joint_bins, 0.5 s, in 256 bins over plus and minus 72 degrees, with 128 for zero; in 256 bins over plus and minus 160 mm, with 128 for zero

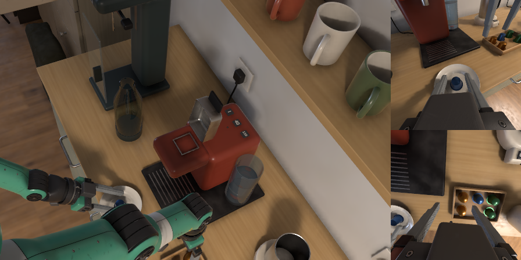R joints -12 39 16 0 -55 12, 380 -117 72, 0 0 -100, 0 -100 0, 80. L joints -23 -8 48 5 14 -4, 286 84 42, 75 -29 -59, -36 -93 0, 44. Torso joints 607. Base. Camera 135 -366 1146, 35 43 -83, 87 -49 11

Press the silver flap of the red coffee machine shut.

128 128 128 128 128 128 255 127 105 198 109 87 148 217 128 128 128 128
